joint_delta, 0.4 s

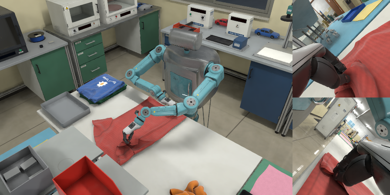R joints 56 34 -86 125 52 -31 -4, 291 68 30, 0 42 -91, 0 91 42, 0, tips 14 36 124, 21 45 124, 6 47 125. L joints 80 6 -73 54 28 -51 51, 731 36 70, 24 -3 -97, -96 12 -24, 0, tips 16 -35 124, 21 -50 126, 5 -49 126. Torso joints 250. Base. Camera 1373 894 1204, -56 -57 -60, -70 72 -4

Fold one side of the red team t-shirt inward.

Rt504527488i497483491m499490494 L551564532560580408457500t504468485i497521490m500513493 B500500500
